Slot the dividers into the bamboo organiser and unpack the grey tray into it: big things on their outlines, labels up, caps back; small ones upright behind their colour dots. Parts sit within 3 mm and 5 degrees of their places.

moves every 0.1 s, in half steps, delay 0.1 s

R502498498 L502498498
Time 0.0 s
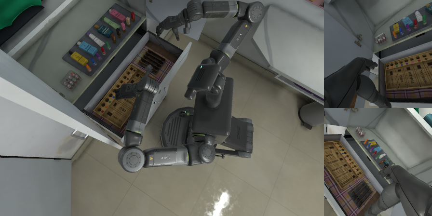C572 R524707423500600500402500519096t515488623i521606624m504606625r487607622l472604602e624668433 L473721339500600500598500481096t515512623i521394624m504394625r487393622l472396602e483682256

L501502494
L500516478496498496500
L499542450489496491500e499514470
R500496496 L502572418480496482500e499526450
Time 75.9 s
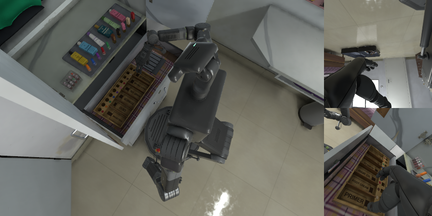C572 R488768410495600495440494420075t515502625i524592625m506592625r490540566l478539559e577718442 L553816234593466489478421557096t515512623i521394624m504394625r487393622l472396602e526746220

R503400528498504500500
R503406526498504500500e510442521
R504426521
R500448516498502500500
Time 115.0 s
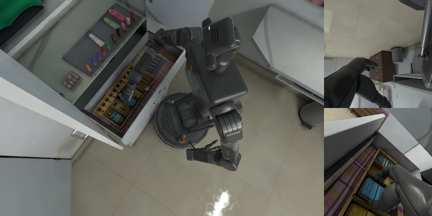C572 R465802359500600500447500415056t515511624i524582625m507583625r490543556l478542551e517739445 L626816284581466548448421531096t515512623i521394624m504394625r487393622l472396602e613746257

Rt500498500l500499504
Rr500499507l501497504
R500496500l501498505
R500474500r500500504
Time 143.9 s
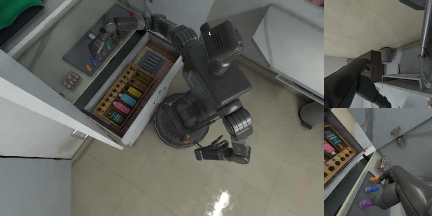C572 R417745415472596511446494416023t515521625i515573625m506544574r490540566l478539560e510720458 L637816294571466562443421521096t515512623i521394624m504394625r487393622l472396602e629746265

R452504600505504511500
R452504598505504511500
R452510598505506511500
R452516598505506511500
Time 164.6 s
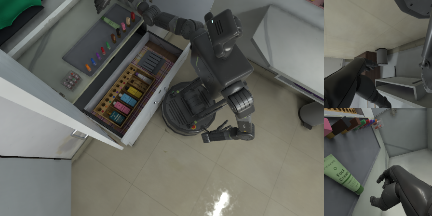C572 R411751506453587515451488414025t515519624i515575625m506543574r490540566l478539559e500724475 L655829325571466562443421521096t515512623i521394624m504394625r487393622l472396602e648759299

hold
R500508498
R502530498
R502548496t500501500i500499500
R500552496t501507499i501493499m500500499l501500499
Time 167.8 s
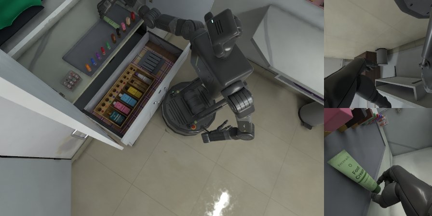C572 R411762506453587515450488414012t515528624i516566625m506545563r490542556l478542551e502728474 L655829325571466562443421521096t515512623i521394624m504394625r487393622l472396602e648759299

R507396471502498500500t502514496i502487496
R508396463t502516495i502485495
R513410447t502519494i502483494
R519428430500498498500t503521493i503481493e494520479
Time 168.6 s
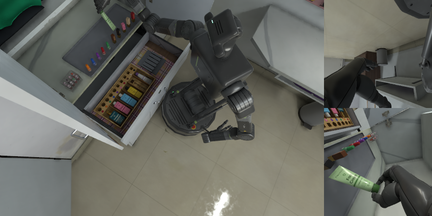C572 R418731483453586517451491413010t515530624i515564624m507545563r490543556l478542551e502736467 L655829325571466562443421521096t515512623i521394624m504394625r487393622l472396602e649759299

R529500394502498498500e515542469
R529502394502498500500e522538480
R529502392502496500500e520532482
R529500394502496498500e521522494
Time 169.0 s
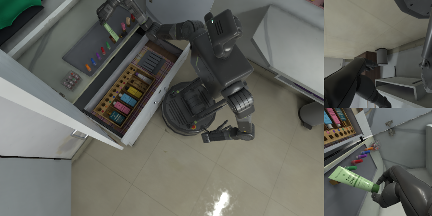C572 R425731461453586519453493412010t515530624i516564624m507545563r490543556l478542551e506745461 L655829325571466562443421521096t515512623i521394624m504394625r487393622l472396602e649759299

R529500394502496498500e515518493
R529500396e506518481
R529502394502496500500e497518468
R529500394e493514465
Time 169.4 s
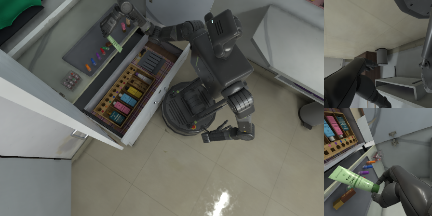C572 R432732439453586519455495411010t515530624i516564624m507545563r490543556l478542551e509750458 L655829325571466562443421521096t515512623i521394624m504394625r487393622l472396602e649759299

R529500394502498498500e491510467
R529500396502498498500e489498487
R529500396502496500500e485494486
R529502396502496500500
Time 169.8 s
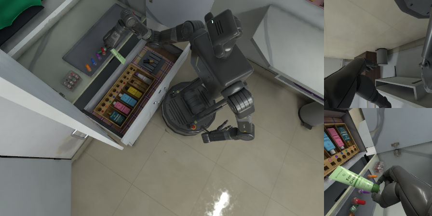C572 R439732414452586521456498410010t515530624i516564624m507545563r490543556l478542551e506751452 L655829325571466562443421521096t515512623i521394624m504394625r487393622l472396602e648759299

R529502394502496498500
R529500396
R529500396502498500500
R526500402502498500500e479502432
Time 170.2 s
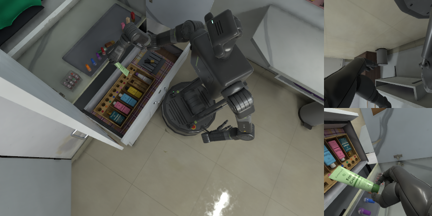C572 R446732392452585521458499409010t515530624i516564624m507545563r490543556l478542551e501751441 L655829325571466562443421521096t515512623i521394624m504394625r487393622l472396602e649759299

R522500422
R515500447500498498500
R509500473
R501498492500498500500
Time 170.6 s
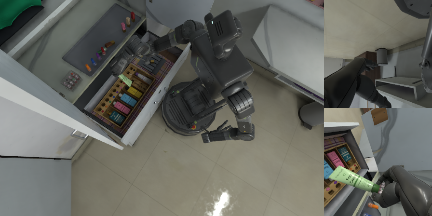C572 R450733378453585522459501409010t515530624i516564624m507545563r490543556l478542551e499751431 L655829325571466562443421521096t515512623i521394624m504394625r487393622l472396602e649759299

hold
R500500502
hold
R500502500 L500494500
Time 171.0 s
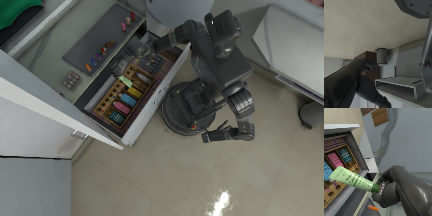C572 R450733377452585522460501408010t515530624i516564624m507545563r490543556l478542551e499751431 L655829325571466562443421521096t515512623i521394624m504394625r487393622l472396602e649759299

Re516492506 L498486500e503488508
Re525484513 L498476500e503478512
R500500502e533478515 L500470500e501470512
R500504502e534478518 L500466500500500500500e503468512
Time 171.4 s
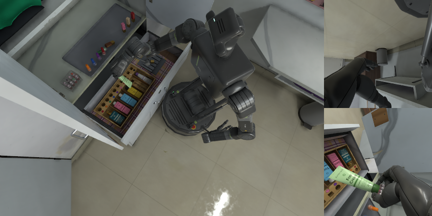C572 R450733377452585522460501408010t515530624i516564624m507545563r490543556l478542551e503749434 L655825325571466562443420521096t515512623i521394624m504394625r487393622l472396602e649755301

Re535474516 L500462500e505466513
R500500500e533472515 L502462502e505466513
Re529474513 L502466502e503468510
R500498500e523478510 L500472500e501474510
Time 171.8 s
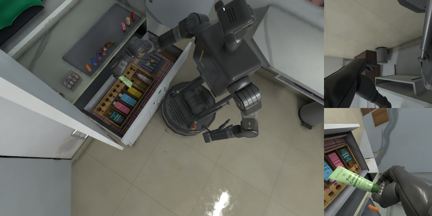C572 R450733377452585522460501408010t515530624i516564624m507545563r490543556l478542551e510743437 L655818325571466562443420521096t515512623i521394624m504394625r487393622l472396602e650748303

Re515484508 L500478500e501482508
L500486500
hold
hold
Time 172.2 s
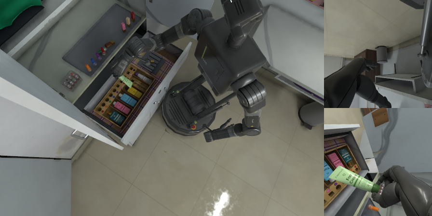C572 R451733377452585522460501408010t515530624i516564624m507545563r490543556l478542551e512741438 L655814325571466562443420521096t515512623i521394624m504394625r487393622l472396602e650746304

hold
hold
hold
B496498494
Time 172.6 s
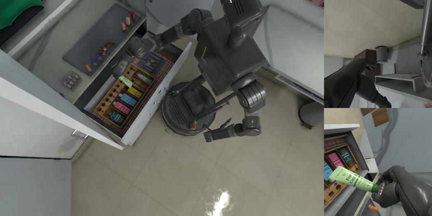C572 R450733377452585522460501408010t515530624i516564624m507545563r490543556l478542551e512741438 L655814325571466562443420521096t515512623i521394624m504394625r487393622l472396602e650746304

B486491479
B473484462
B465480452
B466481453
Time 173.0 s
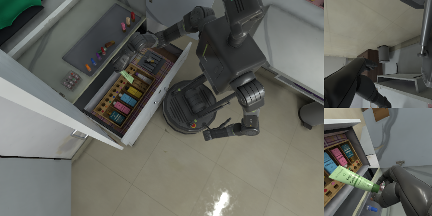C572 R455733396454585526452501412010t515530624i516564624m507545563r490543556l478542551e524741456 L655814327575466556445421526096t515512623i521394624m504394625r487393622l472396602e649746309

B475485464
Rt503524491i503480493 B487493481
hold
hold
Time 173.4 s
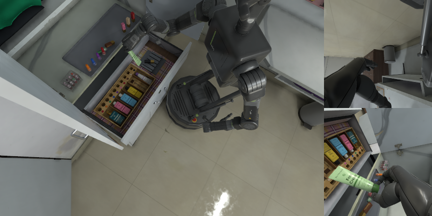C572 R464732420456585529445500417010t515530624i515564624m507545563r490543556l478542551e534741468 L657814333581467549448420531096t515512623i521394624m504394625r487393622l472396602e648746312

hold
hold
L504498504
hold
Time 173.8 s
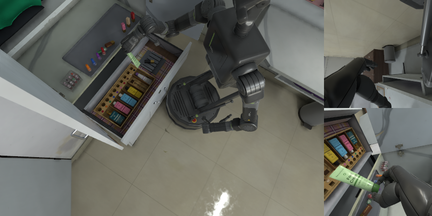C572 R463733417456585529445501416009t515530623i515565624m507545563r490543556l478542551e533741467 L656814331580466549448420530096t515512623i521394624m504394625r487393622l472396602e648746312

hold
Rt503523492i504478492
hold
hold
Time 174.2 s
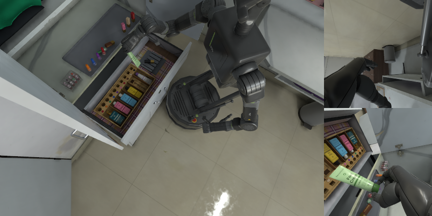C572 R463733418456585529445501416009t515530624i515565624m507545563r490543556l478542551e534741467 L656814332580466549448420531096t515512623i521394624m504394625r487393622l472396602e648746312

R500492498
R501494492
R500532484
R500576478
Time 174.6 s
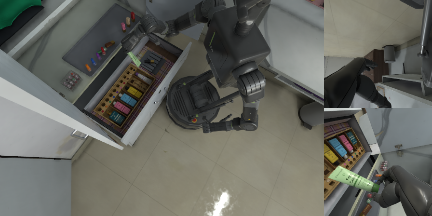C572 R463732416456585529445500416009t515530624i516565625m507545563r490543556l478542551e534742466 L656814332580466549448420531096t515512623i521394624m504394625r487393622l472396602e648746312

R502602476
R502604476
R502604476502498500500
R503604474
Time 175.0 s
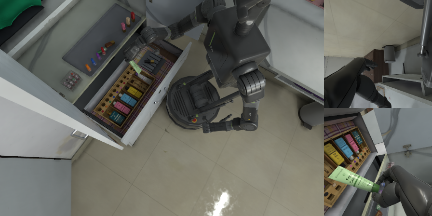C572 R464753411457585530445501417009t515530624i516565625m507545563r490543556l478542551e545748466 L656814332580466549448420531096t515512623i521394624m504394625r487393622l472396602e648746312

R503604474
R503604474
R500602476
R500594478
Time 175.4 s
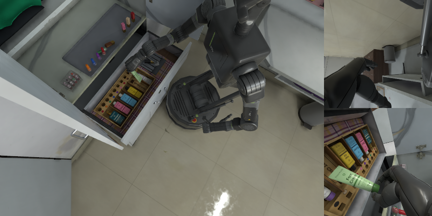C572 R464776406456585530446502416009t515530624i516565625m507545563r490543556l478542551e552752463 L656814332580466549448420531096t515512623i521394624m504394625r487393622l472396602e648746312

R501576486
R501552492
R500526498
R500508500500500498500t503516495i502485495
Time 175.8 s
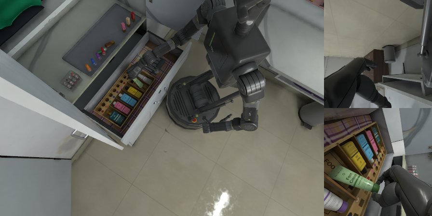C572 R465790403456585530446502416009t515530624i516565625m507545563r490543556l478542551e555753461 L656814332580466549448420531096t515512623i521394624m504394625r487393622l472396602e648746312

R500502500t502509498i500491498
hold
Ri501491498
Rt503510497
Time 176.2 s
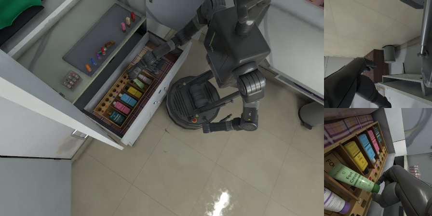C572 R465791403457585530446502416011t514529624i515565625m507545563r490543556l478542551e555753461 L656814332580466549448420531096t515512623i521394624m504394625r487393622l472396602e648746312

R498500502
R498500504
hold
hold
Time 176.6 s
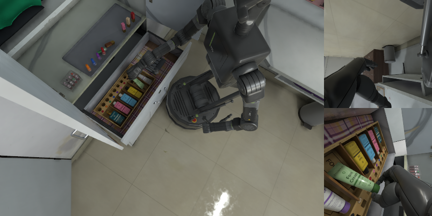C572 R465791403457585530446503416011t515529624i515565625m507545563r490543556l478542551e555753461 L656814332580466549448420531096t515512623i521394624m504394625r487393622l472396602e648746312

R498500500
hold
R502496496498502498500
R511490491497506494500
R518486486495508489500
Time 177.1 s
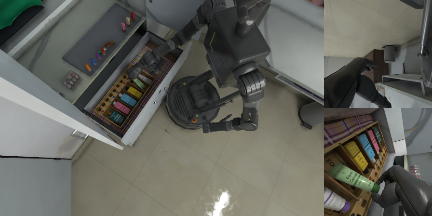C572 R466790403459586530444503417011t515529624i515565625m507545563r490543556l478542551e555753460 L656814332580466549448420531096t515512623i521394624m504394625r487393622l472396602e648746312

R522484482495510487500
R518498486495510489500
R509522493
R502536498498502496500
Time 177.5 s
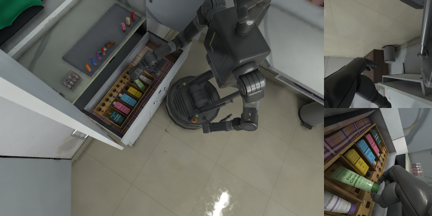C572 R470789400467589530440504420011t516529624i515566625m507545563r490543556l478542551e556754457 L656814331580466549448420531096t515512623i521394624m504394625r487393622l472396602e648746312

R498532500t500510497
R494524503497500494500
R491522505491500487500
R487522509490500483500
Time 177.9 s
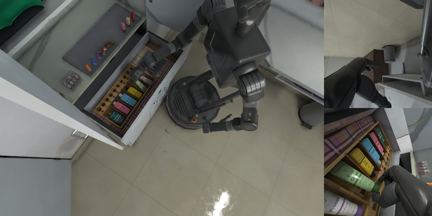C572 R469796400471591528440505420011t515529624i515566625m507545563r490543556l478542551e556754457 L656814332580466549448420531096t515512623i521394624m504394625r487393622l472396602e648746312

R485522511488500483500
R485522511488500483500
R487522509488500481500
R487522507488500483500
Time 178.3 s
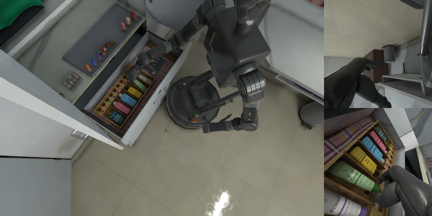C572 R467802402485597519440507420011t515529624i515566625m507545563r490543556l478542551e550752458 L656814332580466549448420531096t515512623i521394624m504394625r487393622l472396602e648746312

R487520507489500485500
R491512505493500489500
R496504504
hold
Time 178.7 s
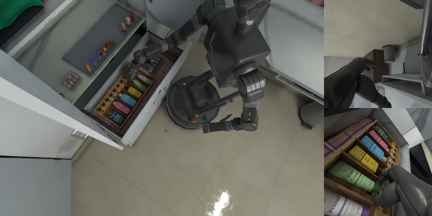C572 R466805402493599514441507420011t515529624i515566625m507545563r490543556l478542551e547751458 L656814332580466549448420531096t515512623i521394624m504394625r487393622l472396602e648746312

hold
R500492500502498502500
R500486500
R498488500502496502500
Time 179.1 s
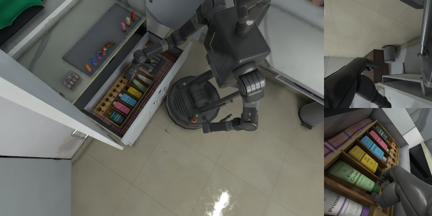C572 R466803403492599515442507419011t515529624i515566625m507545563r490543556l478542551e547750458 L656814332580466549448420531096t515512623i521394624m504394625r487393622l472396602e648746312

R498496502502494502500
R498506502
R498514500e505504492
hold
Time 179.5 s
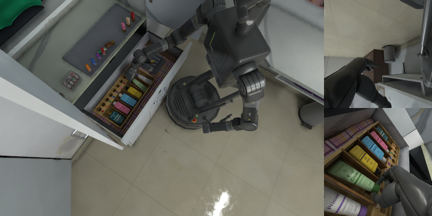C572 R465804403491598515444507418011t515529624i515566625m507545563r490543556l478542551e546750458 L656814332580466549448420531096t515512623i521394624m504394625r487393622l472396602e648746312

R500504500
hold
hold
R500500500500498502500
R502500500500496500500t500507499i501492498
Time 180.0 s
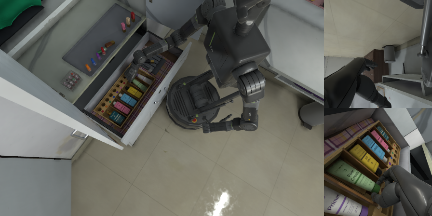C572 R465805403490598515444507417011t515529624i515566625m507545563r490543556l478542551e547751458 L656814332580466549448420531096t515512623i521394624m504394625r487393622l472396602e648746312

Rt500502500i500497500
Rt500499500i500501500
Ri500501500
Rt500499500i500502500
